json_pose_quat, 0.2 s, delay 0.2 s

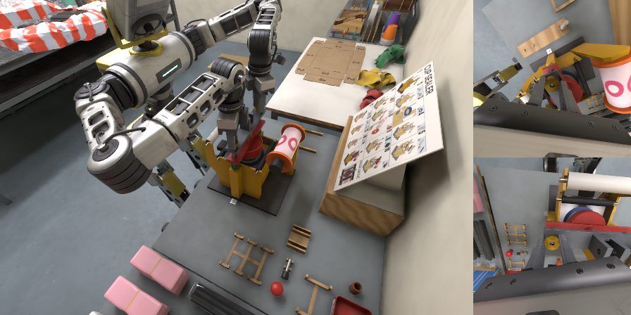R 380 -97 291, 0 0 -100, -30 95 0, 27. L 380 93 290, 0 1 -100, 76 -65 0, 27. Base. Camera 624 -506 749, -33 58 -74, 89 45 -5
{"right": {"position": [0.380, -0.097, 0.291], "rotation": [0.001, 0.151, -0.989, 0.000], "gripper": 0.027}, "left": {"position": [0.380, 0.093, 0.290], "rotation": [0.003, -0.908, -0.418, -0.002], "gripper": 0.027}, "base": [0.000, 0.000, 0.000]}

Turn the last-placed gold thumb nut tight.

{"right": {"rotation": [0.001, -0.323, -0.947, 0.000], "gripper": 0.021}, "left": {"position": [0.379, 0.093, 0.290], "rotation": [0.001, -0.999, 0.049, 0.001], "gripper": 0.021}}
